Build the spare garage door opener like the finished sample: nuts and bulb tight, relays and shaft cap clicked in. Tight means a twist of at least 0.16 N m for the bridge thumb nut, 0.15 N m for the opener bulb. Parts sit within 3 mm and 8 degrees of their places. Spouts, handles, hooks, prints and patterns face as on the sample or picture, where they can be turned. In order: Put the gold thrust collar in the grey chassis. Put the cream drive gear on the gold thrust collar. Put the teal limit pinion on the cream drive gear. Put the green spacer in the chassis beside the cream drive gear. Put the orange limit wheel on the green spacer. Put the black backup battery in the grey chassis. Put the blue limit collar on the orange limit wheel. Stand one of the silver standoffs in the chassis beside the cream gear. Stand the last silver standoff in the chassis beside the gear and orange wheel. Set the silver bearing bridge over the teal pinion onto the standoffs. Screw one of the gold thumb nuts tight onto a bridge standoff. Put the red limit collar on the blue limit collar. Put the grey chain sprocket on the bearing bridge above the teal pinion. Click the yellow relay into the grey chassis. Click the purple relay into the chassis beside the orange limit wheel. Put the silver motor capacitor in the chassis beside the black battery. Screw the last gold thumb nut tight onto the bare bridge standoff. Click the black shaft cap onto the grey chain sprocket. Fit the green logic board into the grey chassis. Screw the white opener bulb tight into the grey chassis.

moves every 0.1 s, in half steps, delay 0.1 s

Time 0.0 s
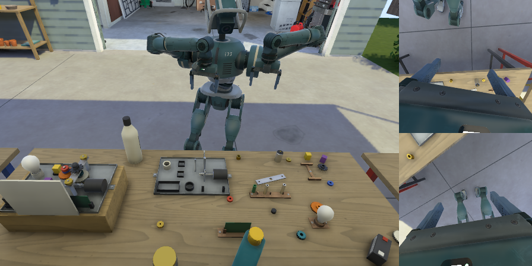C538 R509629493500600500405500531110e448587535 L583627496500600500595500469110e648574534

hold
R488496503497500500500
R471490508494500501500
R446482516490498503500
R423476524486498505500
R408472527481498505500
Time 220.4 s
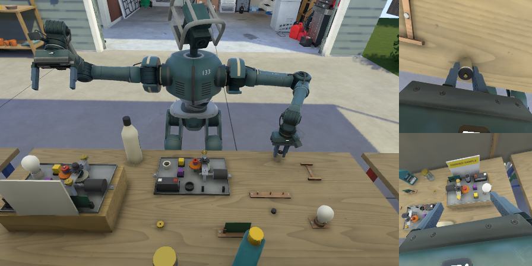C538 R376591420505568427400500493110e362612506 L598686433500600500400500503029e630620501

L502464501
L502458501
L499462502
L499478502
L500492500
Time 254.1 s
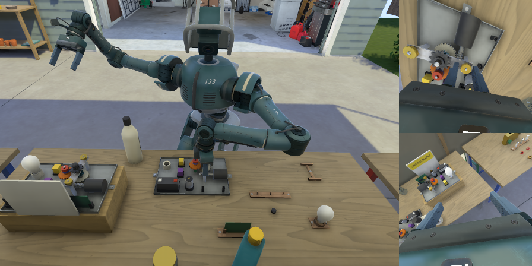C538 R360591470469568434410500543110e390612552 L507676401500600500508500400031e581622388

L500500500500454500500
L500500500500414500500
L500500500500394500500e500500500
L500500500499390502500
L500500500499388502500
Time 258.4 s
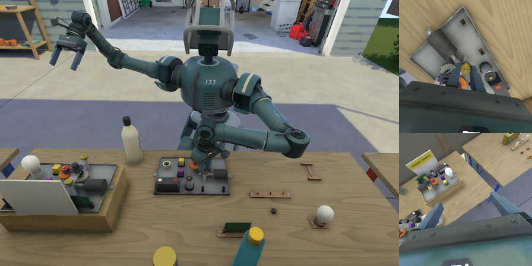C538 R361591470469568434410500543110e390613552 L507676401500600500417500445022e581625388

L500500500500584500500
L500500500500556500500
L498500499500540500500
L498500499500536500500e500494500
L498500499500538500500
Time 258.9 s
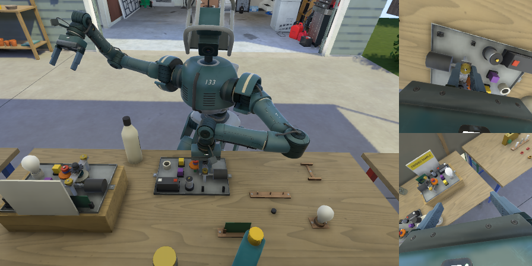C538 R361591470469568434410500543110e390613552 L507676401500600500400500503022e581626388

L498500499500544500500
L498500499500568500500
L498500499500594500500
L498500499500610500500
L497500500500614500500e498494499
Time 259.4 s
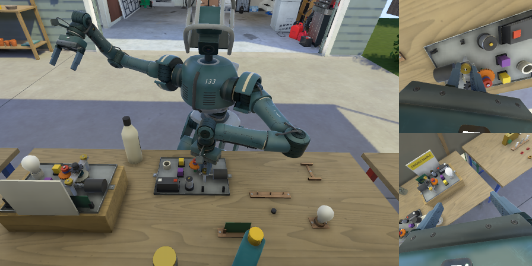C538 R361591470469568434410500543110e390612552 L507676401500600500415500552022e581625388

L497500500500614500500
L497500500500614500500
L497500500500614500500
L497500500500612500500e498496499
L497500500500614500500
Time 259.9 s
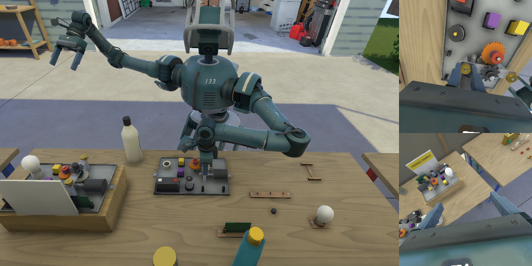C538 R361591470469568434410500543110e390612552 L507676400501600500512500599022e581624388

L497500500500610500500
L499500502502582501500
L499500502502556501500
L499500502500542500500e500494500
L499500502500538500500
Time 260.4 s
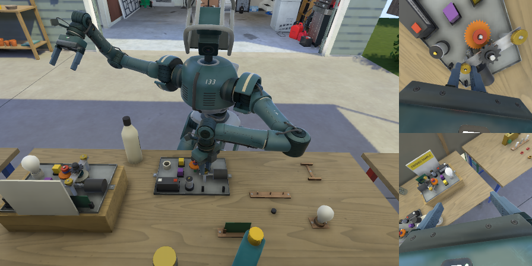C538 R361591470469568434410500543110e390612552 L507676400500600500577500563022e581624388

L499500502500536500500
L499500502500542500500
L499500502500568500500
L499500502501596498500
L499500502501610498500
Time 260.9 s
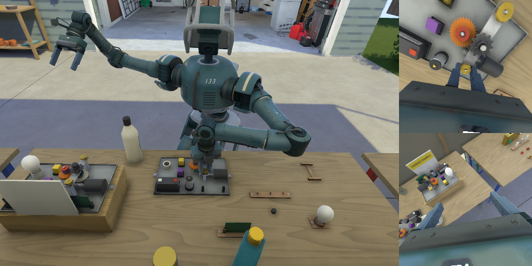C538 R361591470469568434410500543110e390612552 L507676400500600499598500520022e581623388

L499500502501614498500e498496499
L499500502500614500500
L499500502501614498500
L499500502501614498500e501494498
L499500502500608500500
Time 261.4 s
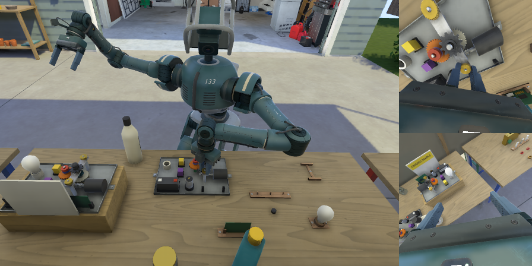C538 R361591470469568434410500543110e390612552 L507676400500600500575500433022e581623388

L499500502500576500500
L499500502500544500500
L499500502500526500500
L499500502500522500500
L499500502500522500500
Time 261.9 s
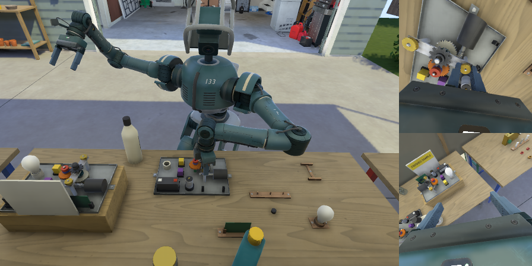C538 R361591470469568434410500543110e390612552 L507676400500600500520500402022e581622388

L499500502500520500500
L499500502500514500500
hold
hold
L499500502500498500510
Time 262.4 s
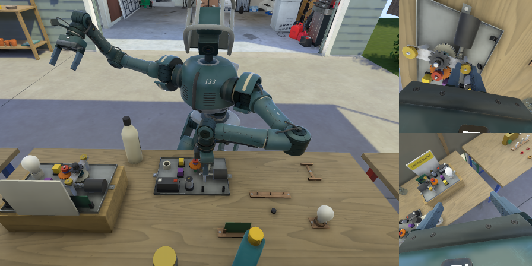C538 R361591470469568434410500543110e390612552 L507676400500600500508500400022e581622388

L500502500500498500509
L500502500
hold
L500500500500492500500
L500500500500456500500
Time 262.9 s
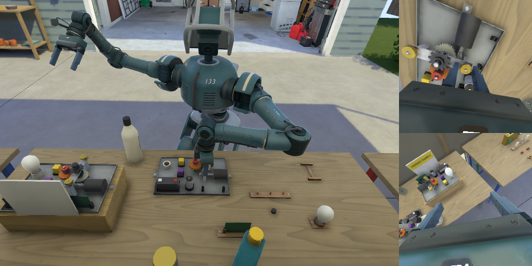C538 R361591470469568434410500543110e390612552 L507676401500600500509500400031e581622388

L500500500500414500500
L500500500500394500500e498494499
Re498502499 L500500500500390500500
L500498500500390500500
L500500500500388500500
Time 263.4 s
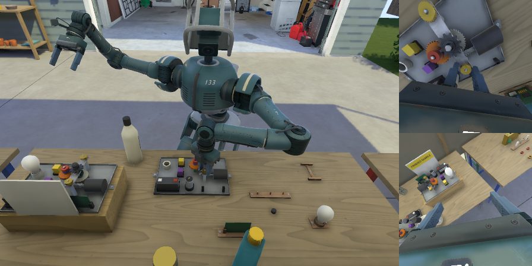C538 R360591470469568434410500543110e390613551 L507676401500600500578499437031e581622388

L500502500500390500500
L500500500499390502500
L500500500499390502500
L501500498500388500500
L500500500500390500500
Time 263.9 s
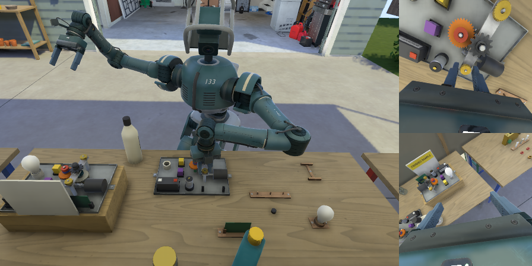C538 R361591470469568434410500543110e390612552 L507676401500600500594500533031e581623388

L500500500500390500500
L500500500499390502500
L500500500499390502500
L500500500500390500500
L500500500500390500500
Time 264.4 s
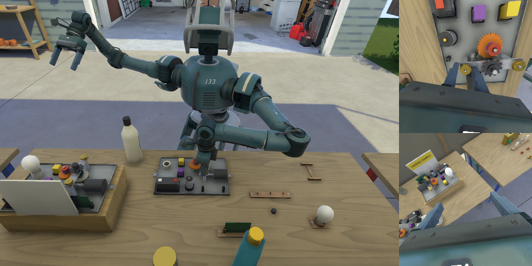C538 R361591470469568434410500543110e390612552 L507676401500600500523500597031e581624388

L500500500500390500500e500498500
L500500500500390500500
L500500500499390502500
L500500500499390502500
L500500500500390500500
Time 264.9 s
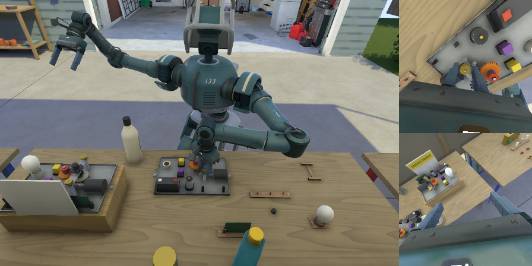C538 R361591470469568434410500543110e390612552 L507676401500600500430500571031e581625388

L500500500500388500500e498498499
L500500500500390500500
L500500500500390500500
L500500500500388500500
L500500500500388500500
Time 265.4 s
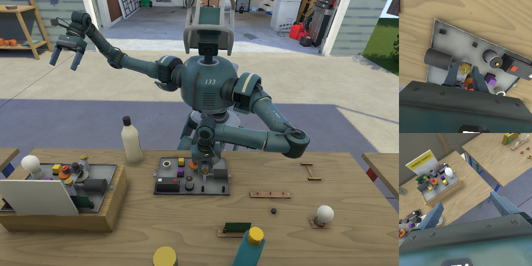C538 R361591470469568434410500543110e390612552 L507676401500600500402500479031e581625388

L500500500500390500500
L500500500500398500500e500500500
L500500500499434502500
hold
L500500500500496500500
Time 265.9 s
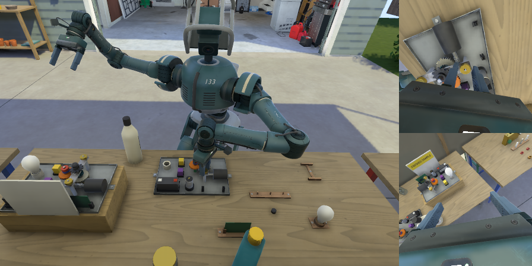C538 R361591470469568434410500543110e390612552 L507676401500600500447500415031e581626388

L500500500500500500488
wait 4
L500500500500500500496
hold
hold
L500500500500546500500
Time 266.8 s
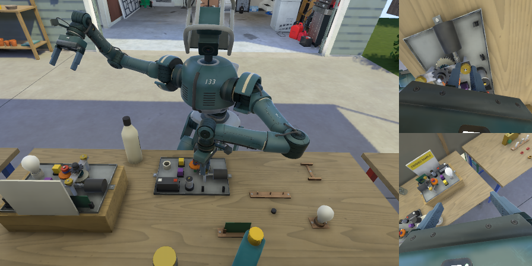C538 R361591470469568434410500543110e390612552 L507676401500600500447500415022e581626388

L500500500501592498500
L500500500501612498500
L500500500500614500500e500494500
L500500500500614500500
L500500500500608500500
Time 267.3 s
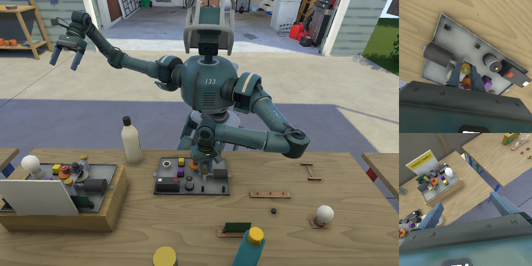C538 R361591470469568434410500543110e390612552 L507676401500600500402500483022e581626388

L498500499500584500500
L498500499500554500500
L498500499500540500500
L498500499500538500500
L498500499500538500500e498490499
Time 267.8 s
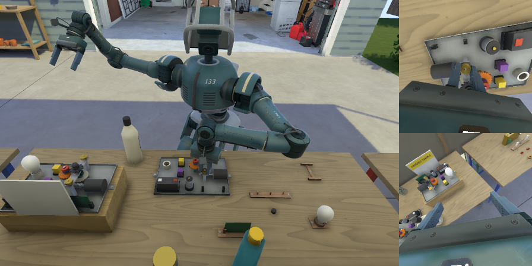C538 R361591470469568434410500543110e390612552 L507676401500600500410500543022e581626388

L498500499500542500500
L498500499500566500500
L498500499500590500500
L498500499500582500500
L497500500500556500500
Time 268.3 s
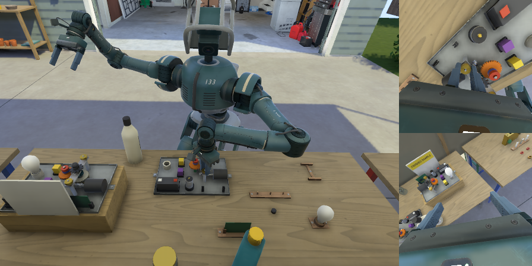C538 R361591470469568434410500543110e390613552 L507676401500600500449500586022e581624388

L497500500500532500500
L497500500499520502500
L497500500499514502500
L497500500500514500500
L497500500500514500500
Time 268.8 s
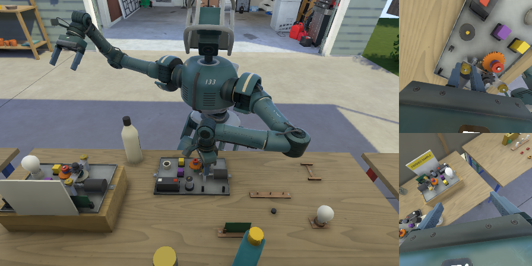C538 R361591470469568434410500543110e390612552 L507676401500600500472500596022e581625388

L497500500500514500500
L499500502500524500500
L499500502502534501500
L499500502502540501500
L500500500500540500500
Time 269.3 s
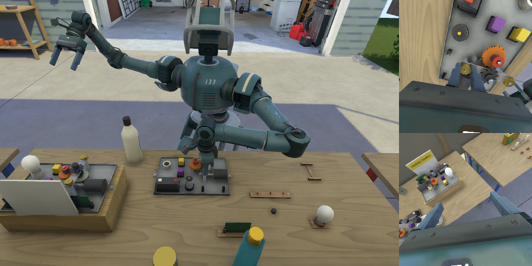C538 R361591470469568434410500543110e390613552 L507676400500600500491500600022e581625388

L500500500500540500500e500494500
L500500500500540500500
L500500500500540500500
L500500500500540500500
L500500500500540500500
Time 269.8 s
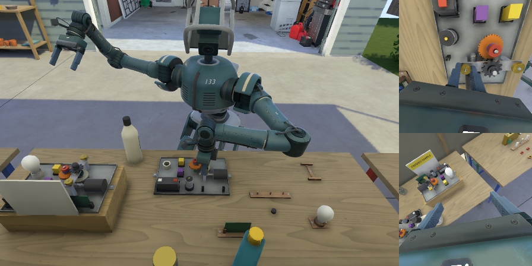C538 R361591470469568434410500543110e390612552 L507676401500600500531500595022e581624388

L500500500500538500500
L500500500500530500500
L500500500500520500500
L500500500500514500500
L500500500500514500500
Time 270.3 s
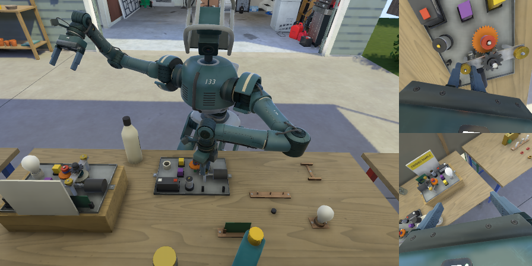C538 R361591470469568434410500543110e390612552 L507676401500600500556500583022e581624388

L500500500500514500500
L500500500500514500500
L500500500500524500500
L500500500500534500500
L500500500500540500500
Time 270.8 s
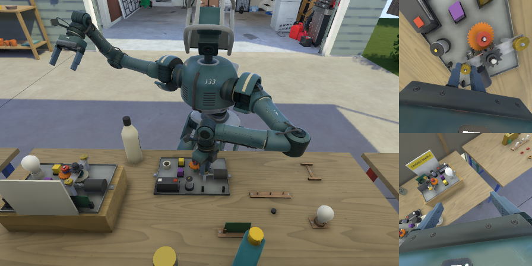C538 R361591470469568434410500543110e390612552 L507676401500600500570500572022e581624388

L500500500500540500500e500494500
L500500500500540500500
L500500500500494500500
hold
hold
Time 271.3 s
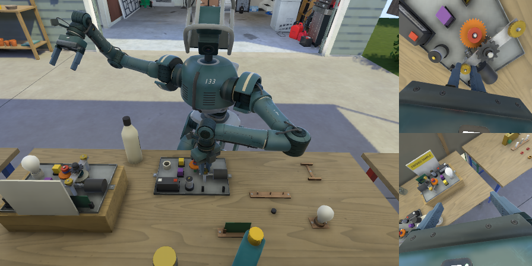C538 R361591470469568434410500543110e390612552 L507676401500600500581500559022e581624388

hold
hold
L500500500500508500504
L500500500500518500500
L500500500500524500500
L500500500500524500500
